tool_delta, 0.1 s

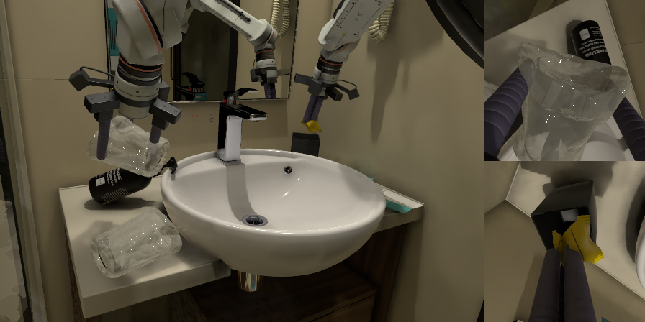R 212 200 1032, -14 94 30, 40 33 -86, 8. L -200 192 630, -27 88 39, -22 -45 87, 78. Camera 361, 2 31 95, 100 -6 0

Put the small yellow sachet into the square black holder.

R502486502496500502492 L492505489497500504491
